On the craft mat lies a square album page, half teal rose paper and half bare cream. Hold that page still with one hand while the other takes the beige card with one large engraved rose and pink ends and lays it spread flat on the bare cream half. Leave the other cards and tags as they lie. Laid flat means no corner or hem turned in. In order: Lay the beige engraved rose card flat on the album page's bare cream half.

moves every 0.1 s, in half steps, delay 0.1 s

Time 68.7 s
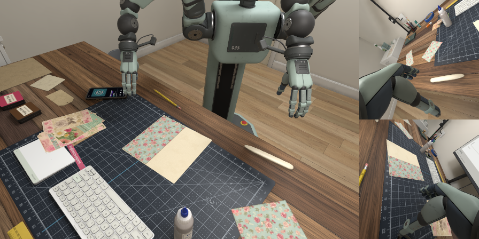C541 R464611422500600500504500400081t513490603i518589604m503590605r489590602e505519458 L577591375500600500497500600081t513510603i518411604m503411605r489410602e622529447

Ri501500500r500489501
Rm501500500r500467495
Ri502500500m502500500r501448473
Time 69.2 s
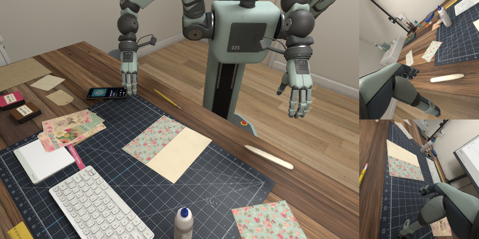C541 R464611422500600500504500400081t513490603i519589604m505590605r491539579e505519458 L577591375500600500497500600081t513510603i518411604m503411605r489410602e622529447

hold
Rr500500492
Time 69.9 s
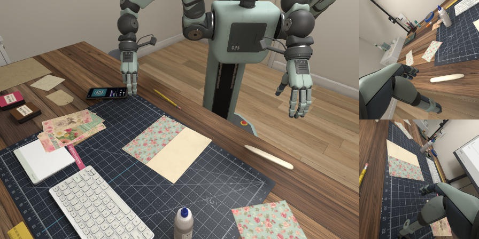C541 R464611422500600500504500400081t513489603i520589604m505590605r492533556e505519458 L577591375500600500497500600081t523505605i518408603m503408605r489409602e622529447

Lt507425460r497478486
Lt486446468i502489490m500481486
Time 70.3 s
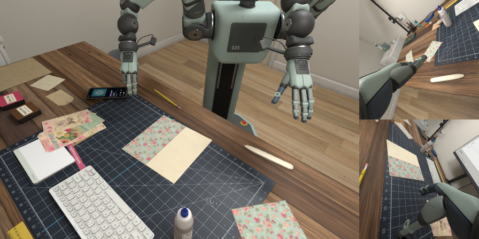C541 R464611422500600500504500400081t513489603i520589604m505590605r492533556e505519458 L577591375500600500497500600031t559424569i521384587m503376591r487386589e622529447

Lt494496499i500499499
Le502508492
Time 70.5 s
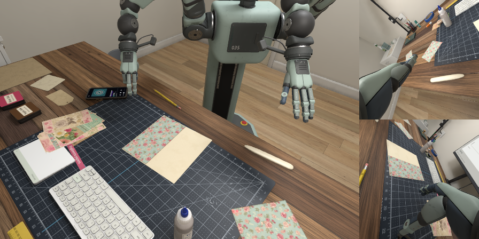C541 R464611422500600500504500400081t513489603i520589604m505590605r492533556e505519458 L577591375500600500497500600025t550414563i522382585m503372587r486383586e622529447

Li500497496r500498498e510518482
Lt499499499e513524477
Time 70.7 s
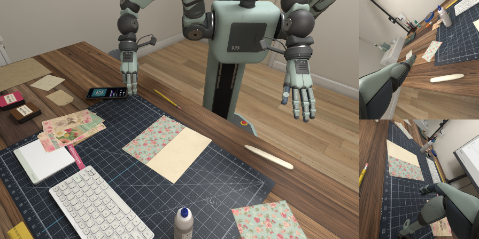C541 R464611422500600500504500400081t513489603i520589604m505590605r492533556e505519458 L577591375500600500497500600023t547413563i522382585m503372586r485379582e623530446

Le514528475
R491498495499498502500 L491504508500506500500i500501500
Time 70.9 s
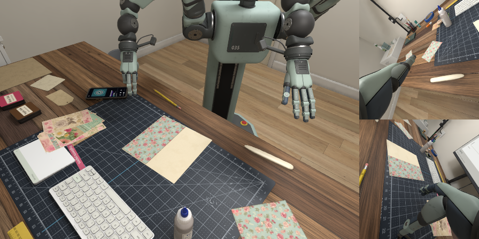C541 R464611422500600500504500400081t513489603i520589604m505590605r492533556e505519458 L577591374500600500497500600023t547413563i522382584m503372586r485378582e625533444

R469500486498492501500 L474510517500514500500i501498497e502514488
R443502474497486503500 L454516526499524498500e495510490
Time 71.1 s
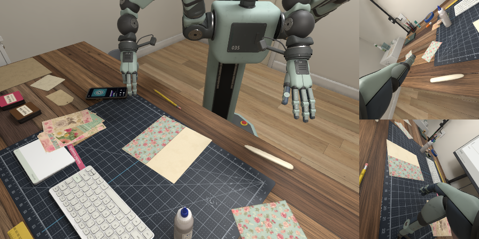C541 R463611421500600500505500400081t513489603i520589604m505590605r492533556e504519458 L576592375500600500498500600023t547412562i522382585m503372586r485378581e625534443

R419504465496482505500 L438524533499532498500
R408504457496480505500 L428528539501536498500
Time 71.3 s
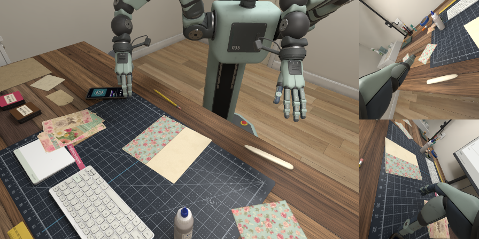C541 R455611417498600498511499401081t513489603i520589604m505590605r492533556e494523458 L570594378501600499509501600023t547412562i522382585m503372586r485378581e624535442

R407504455496478505500 L425528540501538498500
R407502455496478507500 L427528540501538498500
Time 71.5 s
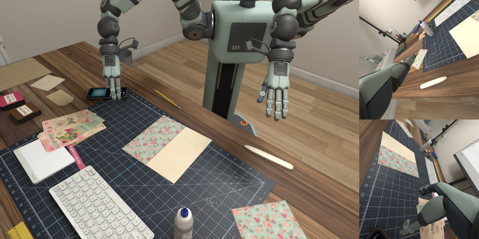C541 R447612414497600497517498401081t513489603i520589604m505590605r492533556e489525458 L564596381501600499519500598023t547412562i522382585m503372586r485378581e623535441

R407500455494478506500 L427528540499538498500
R409502456494478506500 L428528539498538499500
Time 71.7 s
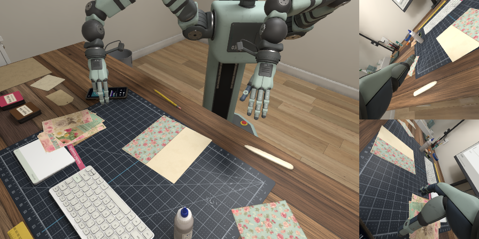C541 R435612408495600496527497404081t513489603i520589604m505590605r492533556e474535460 L554600386503600499536500593023t547412562i522382585m503372586r485378581e619537441

R409506456494478506500e398602532 L428528539500538500500
R418508460496482507500e410608535 L437524535501532498500
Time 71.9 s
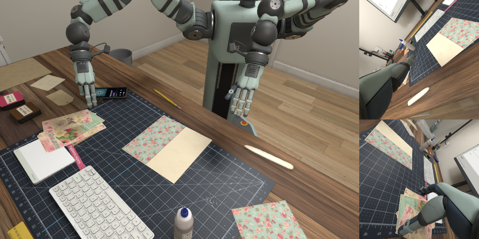C541 R428613404495600494533496406081t513489603i520589604m505590605r492533556e469539461 L548602389503600498545501589023t547412562i522382585m503372586r485378581e618537440

R438508471496490505500e436598526 L452518527501524498500
R454508480497494503500e459590511 L464514522500520500500
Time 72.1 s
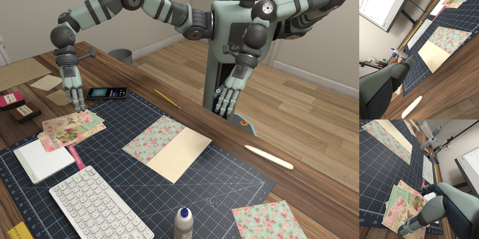C541 R417614399493599492541496409081t513489603i520589604m505590605r492533556e457555466 L540606394504600498558500582023t547412562i522382585m503372586r485378581e613539440

R464510481497494503500e473582500 L471512520500518500500
R463512483497494503500e483574493 L467512519500518500500
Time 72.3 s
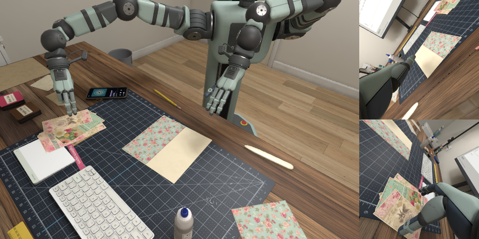C541 R413615397493599491542495409081t513489603i520589604m505590605r492533556e455559467 L537607395504600498562500578023t547412562i522382585m503372586r485378581e613540440

R467520486e495568484 L450520527500526500500
R472522487 L436532533499532498500e457532491
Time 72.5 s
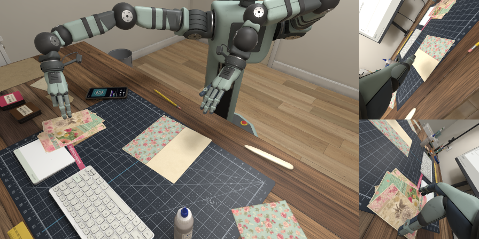C541 R409617395491599491544495410081t513489603i520589604m505590605r492533556e453567466 L534608397504600497567499574023t547412562i522382585m503372586r485378581e611541439

R488516492 L429552533499534498500e450548487
L436564524501530498500e450554487
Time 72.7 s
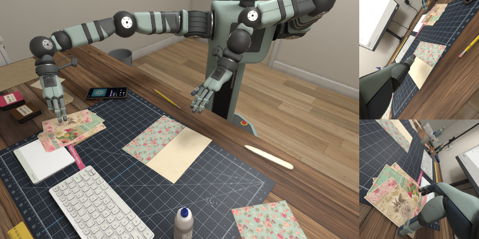C541 R405620394491599491544495410081t513489603i520589604m505590605r492533556e453573464 L527611400504600496575499566023t547412562i522382585m503372586r485378581e607543439

L459564512500520500500
R506494502 L480552502
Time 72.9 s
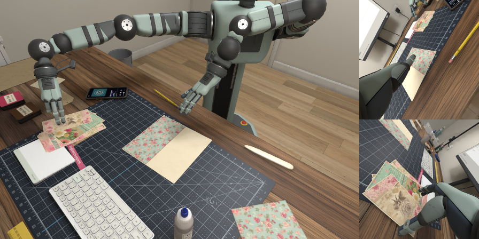C541 R405621394491599490544495411081t513489603i520589604m505590605r492533556e453574463 L519620403505600496583498555023t547412562i522382585m503372586r485378581e600551437

L496528499
L502510501
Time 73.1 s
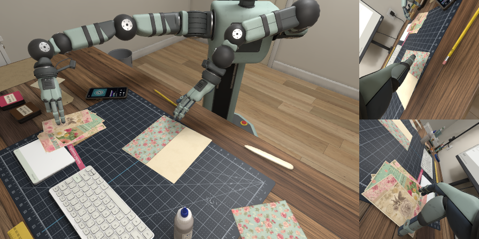C541 R405621394491599490544495411081t513489603i520589604m505590605r492533556e453574463 L517624403505600496584498554023t547412562i522382585m503372586r485378581e599553437

hold
hold
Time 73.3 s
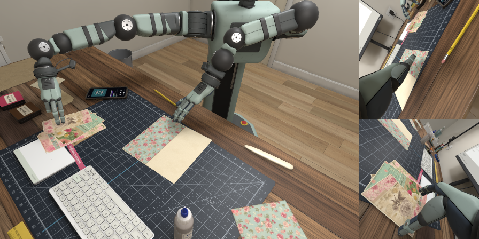C541 R405621393491599490544495411081t513489603i520589604m505590605r492533556e453574463 L517625403505600496584498554023t547412562i522382585m503372586r485378581e599553436

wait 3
L503496503
hold
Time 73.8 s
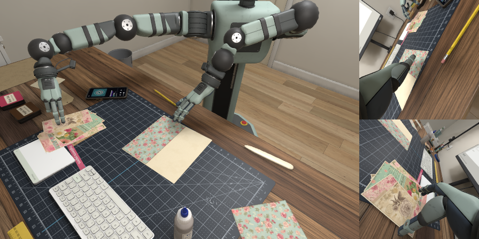C541 R405621393491599490544495411081t513489603i520589604m505590605r492533556e453574463 L517625403505600496584499554023t547412562i522382585m503372586r485378581e599553436

hold
hold
R506518500498498499500 L499518502500502500500
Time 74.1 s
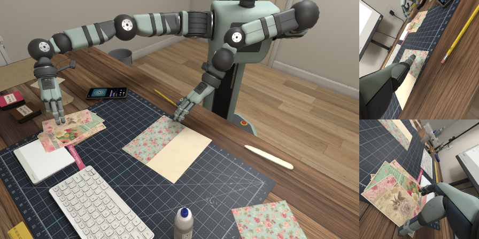C541 R405621393491599490544495411081t513489603i520589604m505590605r492533556e453574463 L517625403504600496584499554023t547412562i522382585m503372586r485378581e599553436

R507536498497498497500 L498538501
R507540498 L498540501500502500500
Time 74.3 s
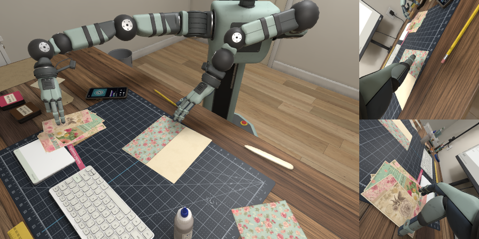C541 R405622393491599490545494411081t513489603i520589604m505590605r492533556e453575463 L517626403504600496584499554023t547412562i522382585m503372586r485378581e599554436

R506532500 L501528502
R508522502 L503512503
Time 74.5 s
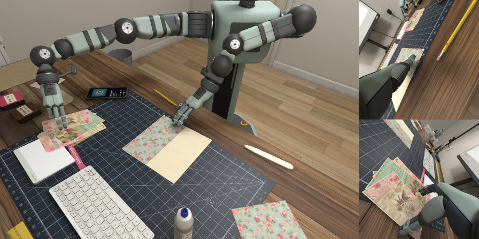C541 R405627392493599489545493411081t513489603i520589604m505590605r492533556e453578462 L517631403505600496585498553023t547412562i522382585m503372586r485378581e598556435

R507516504
R505508504
